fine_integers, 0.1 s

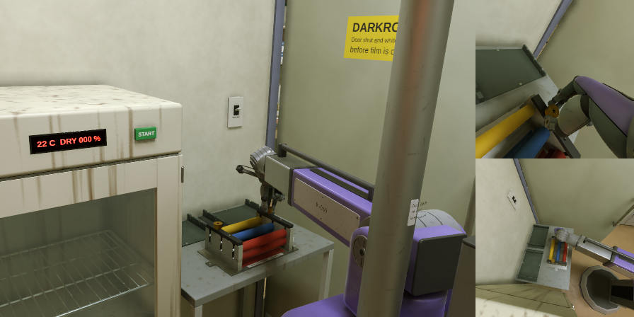R 748 -185 115, 0 1 -100, 54 -84 -1, 19, tips 16 29 122, 23 62 123, 6 64 122, -7 29 64, -17 31 56. Base. Camera -357 568 652, 84 -47 -26, -48 -88 5
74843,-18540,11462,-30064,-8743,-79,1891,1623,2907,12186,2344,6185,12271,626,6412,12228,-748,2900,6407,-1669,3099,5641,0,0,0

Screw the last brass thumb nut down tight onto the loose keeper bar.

74779,-18770,11357,-31336,-938,35,371,1424,4436,11775,2190,5364,12071,588,5737,11980,-775,2933,6285,-1659,3114,5760,-27,10,1
